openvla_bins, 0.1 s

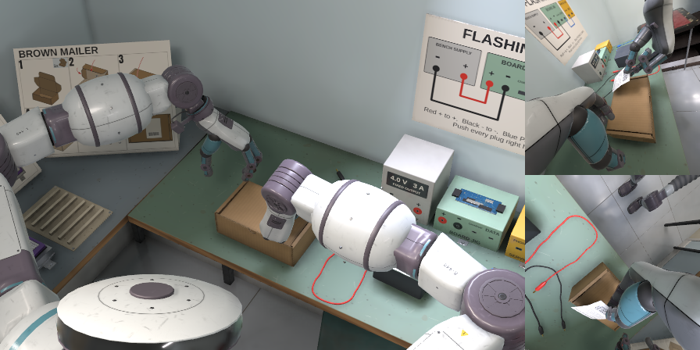R 48 73 1609, 9 -27 96, -37 88 29, 0, tips 21 48 153, 26 63 155, 9 56 78. L -84 -9 1710, -9 74 66, -100 -7 -5, 68, tips 21 -14 153, 30 -102 154, 6 -103 155. Base. Camera 1306, -4 -72 -69

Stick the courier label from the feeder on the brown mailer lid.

116 122 133 124 126 132 0 128 128 128 128 128 128 128 128 128 128 128 128 128 128 128 147 128 128 128 128 128 128 128 128 128 128 128 128
